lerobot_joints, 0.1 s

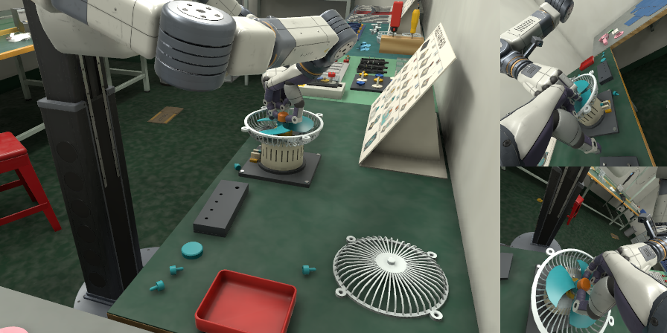R joints 74 20 -89 87 112 -82 -87, 425 4 113, 1 0 -100, -87 49 -1, 11, tips 17 25 106, 18 59 108, 6 44 74, -10 40 66, -21 39 59. L joints 20 52 -44 128 69 -47 -23, 380 76 101, 9 -27 -96, -29 91 -29, 63, tips 15 6 125, 15 -100 125, 6 -43 74, -10 -41 66, -21 -39 60. Torso joints 728. Base. Camera 628 -820 459, -28 83 -48, 95 32 0
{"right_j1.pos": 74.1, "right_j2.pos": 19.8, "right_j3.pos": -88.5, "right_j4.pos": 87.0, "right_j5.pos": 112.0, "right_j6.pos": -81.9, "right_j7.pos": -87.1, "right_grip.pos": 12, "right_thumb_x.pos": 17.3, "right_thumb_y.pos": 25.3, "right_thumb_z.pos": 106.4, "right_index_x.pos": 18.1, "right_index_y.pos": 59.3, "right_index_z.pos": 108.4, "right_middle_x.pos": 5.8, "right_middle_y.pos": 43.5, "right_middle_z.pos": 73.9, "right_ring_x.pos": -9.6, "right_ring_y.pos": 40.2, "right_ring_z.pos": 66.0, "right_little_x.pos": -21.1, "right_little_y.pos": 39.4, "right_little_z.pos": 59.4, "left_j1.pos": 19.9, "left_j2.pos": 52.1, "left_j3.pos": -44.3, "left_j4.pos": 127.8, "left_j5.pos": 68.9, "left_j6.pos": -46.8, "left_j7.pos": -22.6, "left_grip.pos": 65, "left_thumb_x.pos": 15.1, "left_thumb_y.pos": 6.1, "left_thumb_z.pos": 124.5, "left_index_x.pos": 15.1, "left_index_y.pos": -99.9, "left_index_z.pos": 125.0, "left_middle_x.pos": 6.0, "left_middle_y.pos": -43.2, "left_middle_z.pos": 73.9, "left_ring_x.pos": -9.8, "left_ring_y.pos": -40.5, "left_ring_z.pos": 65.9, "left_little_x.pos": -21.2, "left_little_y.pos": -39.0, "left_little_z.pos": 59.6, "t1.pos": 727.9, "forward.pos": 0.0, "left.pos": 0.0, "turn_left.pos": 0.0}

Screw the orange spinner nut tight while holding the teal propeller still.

{"right_j1.pos": 74.0, "right_j2.pos": 19.7, "right_j3.pos": -88.6, "right_j4.pos": 86.6, "right_j5.pos": 112.0, "right_j6.pos": -82.0, "right_j7.pos": -87.3, "right_grip.pos": 0, "right_thumb_x.pos": 17.3, "right_thumb_y.pos": 30.0, "right_thumb_z.pos": 105.0, "right_index_x.pos": 19.1, "right_index_y.pos": 55.6, "right_index_z.pos": 105.4, "right_middle_x.pos": 5.8, "right_middle_y.pos": 43.5, "right_middle_z.pos": 71.4, "right_ring_x.pos": -9.6, "right_ring_y.pos": 40.2, "right_ring_z.pos": 63.0, "right_little_x.pos": -21.1, "right_little_y.pos": 39.4, "right_little_z.pos": 57.4, "left_j1.pos": 20.3, "left_j2.pos": 51.5, "left_j3.pos": -44.9, "left_j4.pos": 127.3, "left_j5.pos": 67.6, "left_j6.pos": -48.3, "left_j7.pos": -21.5, "left_grip.pos": 49, "left_thumb_x.pos": 15.1, "left_thumb_y.pos": 6.0, "left_thumb_z.pos": 124.5, "left_index_x.pos": 14.2, "left_index_y.pos": -91.6, "left_index_z.pos": 127.0, "left_middle_x.pos": 6.0, "left_middle_y.pos": -43.8, "left_middle_z.pos": 74.6, "left_ring_x.pos": -9.9, "left_ring_y.pos": -40.6, "left_ring_z.pos": 65.4, "left_little_x.pos": -21.0, "left_little_y.pos": -38.9, "left_little_z.pos": 59.6, "t1.pos": 727.5, "forward.pos": 0.0, "left.pos": 0.0, "turn_left.pos": 0.0}
